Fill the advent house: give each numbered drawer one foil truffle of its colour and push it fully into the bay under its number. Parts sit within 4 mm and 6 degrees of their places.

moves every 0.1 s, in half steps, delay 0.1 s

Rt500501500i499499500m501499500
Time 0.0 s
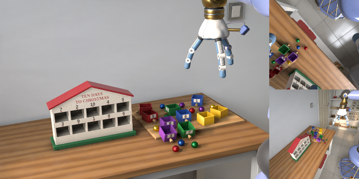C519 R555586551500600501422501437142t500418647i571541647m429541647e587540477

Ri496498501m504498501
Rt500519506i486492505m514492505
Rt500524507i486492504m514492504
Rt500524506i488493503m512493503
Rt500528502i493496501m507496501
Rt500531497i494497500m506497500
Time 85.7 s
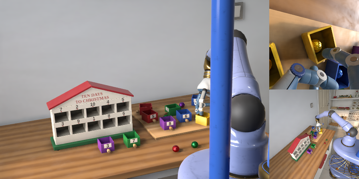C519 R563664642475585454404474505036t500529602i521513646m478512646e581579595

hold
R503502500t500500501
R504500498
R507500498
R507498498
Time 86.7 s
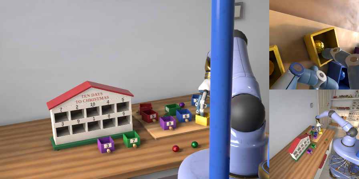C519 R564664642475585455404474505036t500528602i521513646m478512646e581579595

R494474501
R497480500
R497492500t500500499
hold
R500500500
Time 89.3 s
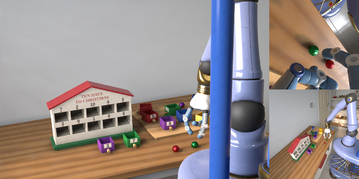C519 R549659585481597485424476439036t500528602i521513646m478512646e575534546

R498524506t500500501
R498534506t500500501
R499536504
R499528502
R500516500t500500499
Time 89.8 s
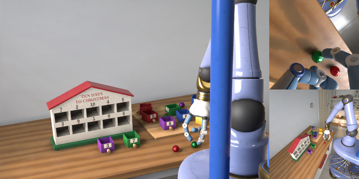C519 R548666586481597484424476439036t500528603i521513646m478512646e576536553

hold
hold
Rt500500501
R500500500t500500501
Ri498498501m503499501
hold
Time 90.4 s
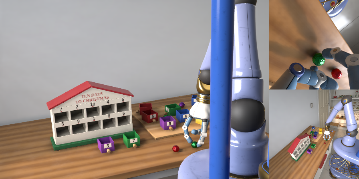C519 R548667586481597485424476439036t500528603i521513646m478512646e576537555

Rt500500499i498498500
Ri497499501m503499501
Ri497499501m503499501
Rt500500501
Rm502498501
Ri497499500m503498500
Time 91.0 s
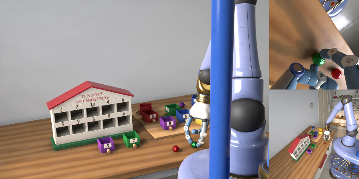C519 R549667586481597485424476439031t500528602i518510648m482511649e576537555

hold
Rt500500499m504499499
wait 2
R500486500i498499500m502500500
R500468500t500500501
R497444500
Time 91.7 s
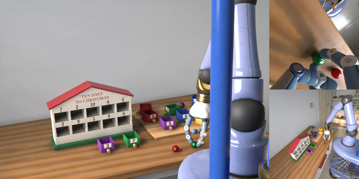C519 R549666586481597485424476439030t500528602i518510649m482510649e576537554

R490430503500504500500
R458438505500522500500m502499499
R423458511500540500500i498500499
R399476516500550500500
R391486517500556500500
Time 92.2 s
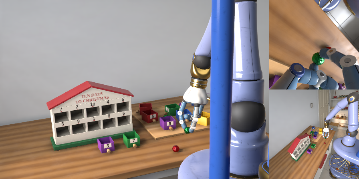C519 R540652588480597488416477451030t500529603i518510649m482510650e572532541

R388496517499558502500
R385502518500558503500
R384508517502558501500
R388512515502556501500
R395516515502550501500
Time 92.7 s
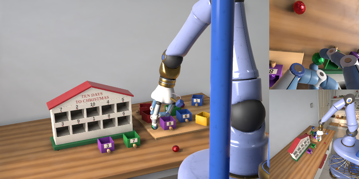C519 R510651593477597500403477500030t500528603i518510649m482509650e563534546

R412518513503544502500
R441522508502530504500
R469524504500516503500
R489516504
R497506500
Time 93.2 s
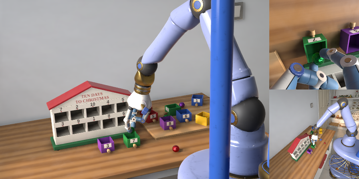C519 R491656596478597507408476532030t500528603i518510649m482509650e550539552

hold
hold
R502512501
R503524500502502501500
R503528500
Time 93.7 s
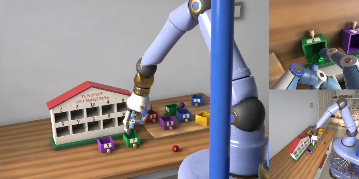C519 R490658596477597508408476532030t500529603i518510649m482509650e549540553

R501524498
R500514500
hold
hold
Ri502501500m498501500
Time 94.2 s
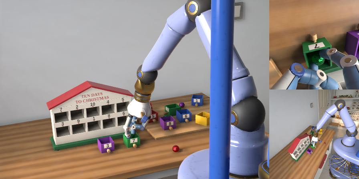C519 R490663596477597508409475533030t500529603i518510649m482509650e548542555

Ri504502500m496502500
Ri505503500m495503500
Ri502501500m498501500
Ri499500500
Ri498499501m501499501
Rt500500499i498498501m502498501
Ri499499500m503498501
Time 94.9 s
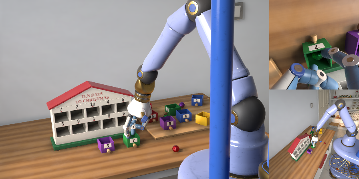C519 R491663596477597508409475533034t500528603i520511649m479511650e548542555

Rm502499500
Rm500500499
Rt500500501i501501499m497502500
Ri503502499m497503499
R500498500t500500499
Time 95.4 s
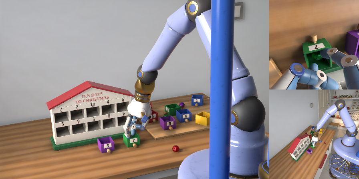C519 R491663596477597508409475533032t500528602i519510649m481510650e548542555

R503486500498498499500m498502500
R507472498500494497500t500500499i500501499m497501500
R529466489500478497500t500500501i500500499m498501499
R555470477500460497500m498501499
R583474471498442496500m499501499
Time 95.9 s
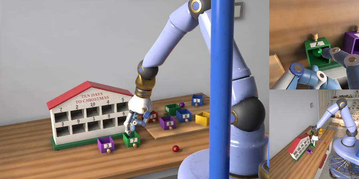C519 R493658595478597507406477526036t500529602i521512647m477513649e551539553

R599480463498428496500m501500499
R606490460497422498500
R605500459497422500500t500500499m501499499
R592506465496430502500m501499499
R578510471496442502500t500500501
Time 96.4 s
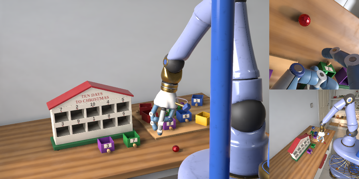C519 R518654585479598493409478466036t500529602i521512647m478513647e567534545

R553516480497460500500t500500501
R529520489499478502500
R512514494
R504506498t500500499
hold
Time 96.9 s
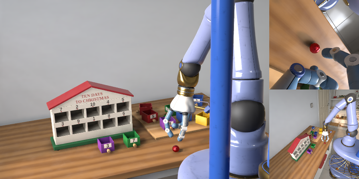C519 R530658580481597485424476439036t500528603i521512647m479512647e572534546

hold
R500512500t500500501
R500528500t500500501e490510525
R499538502e490514535
R500538500500500497500
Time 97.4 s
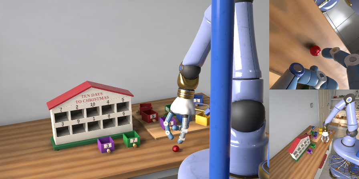C519 R531661580481597485424476439036t500529603i521512647m479512647e571535549

R500528500t500500499
R500516500
hold
Rt500500501
R500500500t500500501
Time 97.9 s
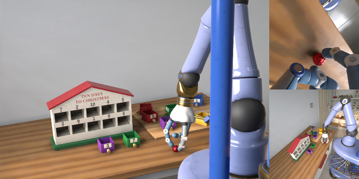C519 R530667580482597485424477439036t500529602i521512647m479512647e570537555

hold
Ri497499501m503499501
Rt500500499
hold
Ri497499501m502498501
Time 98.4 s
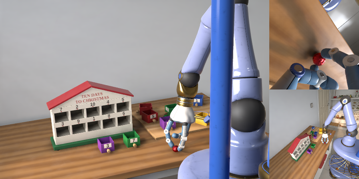C519 R530667580482597485424477439033t500529602i519511648m481512648e570537555

Ri497498500m502498500
Rt500500501i497498500m503498501
Ri496497499
Rm503499500
Rt500500499m505498499
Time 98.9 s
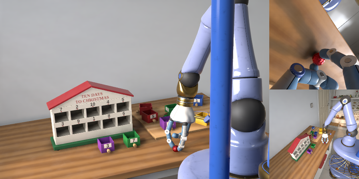C519 R530667580482597485424477439030t500529603i517509649m482510649e570537555

Ri497499499
hold
Rt500500501m504499499
hold
R500498500
R500482500i498500500m502499500
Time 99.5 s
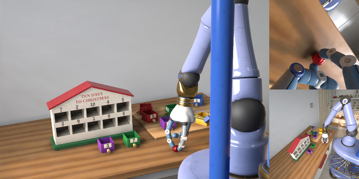C519 R530667580482597485424477439029t500529603i518509649m483509649e570537555

R499462502t500499500
R497436508500502500500i498499499
R495420524499508502500i497499499m503500499
R482434559499520502500t500500499
R470462595500534500500
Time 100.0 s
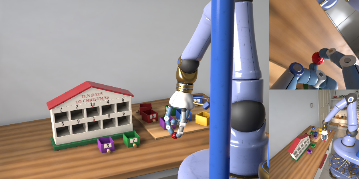C519 R529653583481597486422477443029t500528603i518509649m483509650e570533544

R464480619500542500500
R462484622500542500500
R461490619502542501500
R462498622502544501500
R460506624502546501500
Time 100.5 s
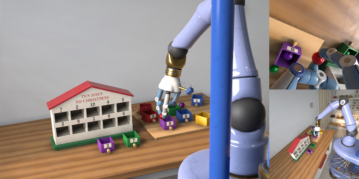C519 R520648614477597493406476475029t500528602i518509649m483509650e568539558

R460512621503544500500
R462514612503540500500
R466516600504536501500
R475522572504526501500
R487524540503516502500
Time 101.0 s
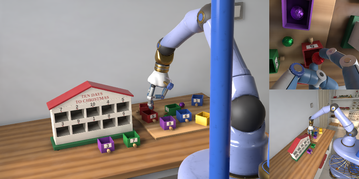C519 R511651643477597501403477510029t500528602i518509649m483509650e560553576

R495516516
R499506504
hold
R500500500501500498500
hold
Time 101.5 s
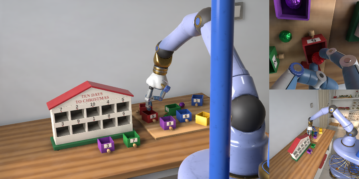C519 R510654647476597503404476514029t500528602i518509649m483509650e558557579

hold
R500512500
R500524500
R500528500t500500501
R500524500
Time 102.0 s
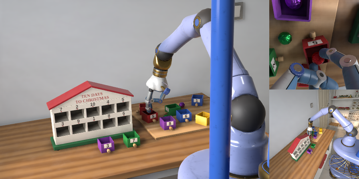C519 R510658647477597504404477514029t500528602i518509649m483509650e557558580

R500514500
hold
hold
hold
Rt500500499i503502500m497502500
Ri505503500m495503500
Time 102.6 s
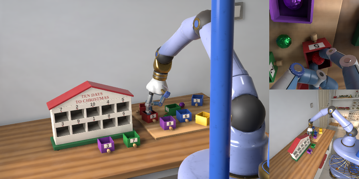C519 R509660647477597504404477514029t500528603i518509649m483509650e557559581

hold
Rt500500501i501501500m498501500
Ri499500500m501500500
Ri498498500m502499500
hold
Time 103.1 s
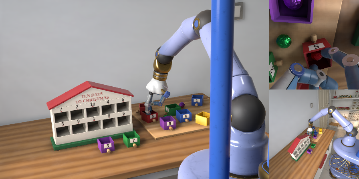C519 R509660647477597504404477514033t500528603i520511649m480511649e557559581

Rt500500499i500500499m500500499
Ri502502499m498502499
Rm497502499
Ri501502499
Rm499501499
Rm500500499
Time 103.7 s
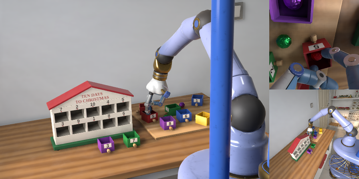C519 R509660647477597504404477514035t500528602i521512647m479512648e557559581

R500498500m500500499
R503486500500502500500t500500499
R506474499500506500500t500501500
R518474496498522499500t500500501
R532482492498542499500
R545490487500558497500
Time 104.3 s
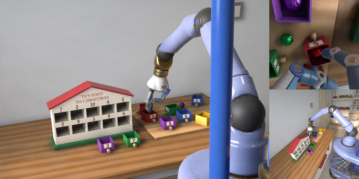C519 R511656646477597505405477521035t500529602i521512647m479512647e558556579

R552496485501568498500
R550500488500564500500t500500499
R543502490502556501500
R532502492502540501500
R520500493500526500500t500500501
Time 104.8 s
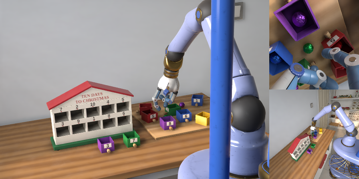C519 R524655644483597516430477568035t500528602i521512647m479512647e557548570

R510500497500512500500t500500501
R503500500500504500500
hold
Rt500500499
R498502499
R498514499
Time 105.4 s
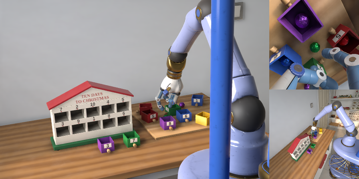C519 R526655643485597519439476576035t500528602i521512647m479512647e557547568

R498528499t500500501
R498538499t500500501
R498538499
R498530499
R500518500t500500499
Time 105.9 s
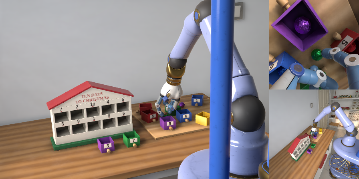C519 R526663643485597518439476576035t500528603i521512647m479512647e556550571

hold
R500502500
Rt500500501
Rt500500501
Ri498498501m503499501
hold
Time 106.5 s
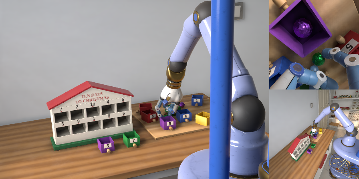C519 R526665643485597519439476576035t500528603i521512647m479512647e556551572

Rt500500499i498498500
Ri497499501m502498501
Ri497499500m502498500
Rt500500501m503498500
Ri496499500m504498500
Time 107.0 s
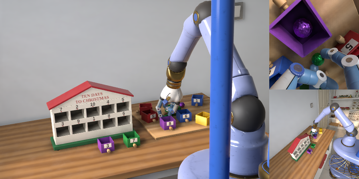C519 R526665643485597519439476576031t500528602i519510649m481510649e556551572

hold
hold
Rt500500499m503499499
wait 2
R500484500
R502464501500498500500i498500500m502499500
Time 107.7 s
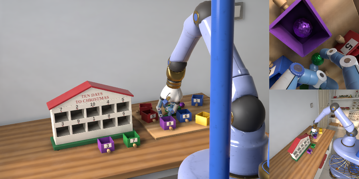C519 R526665643485597519439476576030t500528602i518510649m482510649e556551572

R509444515500490500500
R519438535500480500500m502500499
R532462563498464499500i497499499
R542494580498452499500
R537508574500458500500
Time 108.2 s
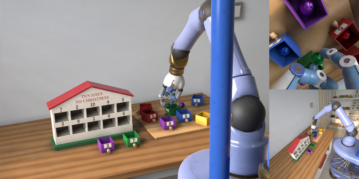C519 R530653649483597516428476566030t500528602i518510650m482509649e561550573

R525506550502470501500
R513500523
R504500508502496501500
hold
R500500500
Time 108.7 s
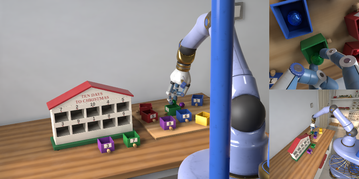C519 R536654661479597511415476547030t500528602i518510650m482509649e566558582

R501502498
R501512498
R500522500500502500500
R500526500
R500524500
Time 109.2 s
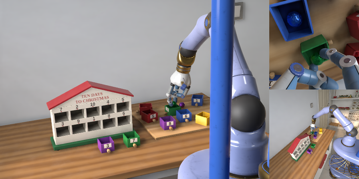C519 R536657661479597512415476548030t500528602i518510650m482509649e566559583

R500514500
hold
hold
Ri502501500m498501500
Rt500500501i504502500m496502500
Ri505503500m495503500
